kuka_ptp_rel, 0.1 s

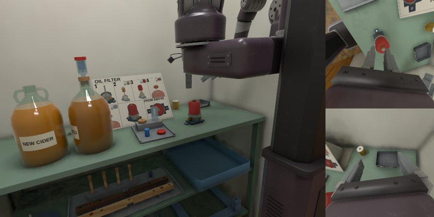R joints 20 27 70 63 -48 -39 -162, 569 -261 211, 79 22 -58, 27 -96 0, 94. L joints -29 49 -4 118 -1 11 -92, 407 -3 217, 10 -5 -99, 84 -53 11, 26. Torso joints 850. Base. Camera -354 499 361, 87 -40 -28, -43 -90 -6

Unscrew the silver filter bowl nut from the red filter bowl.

L: PTP_REL {A1 -1.30, A2 1.45, A3 -0.38, A4 -2.75, A5 -0.84, A6 3.39, A7 -7.44}
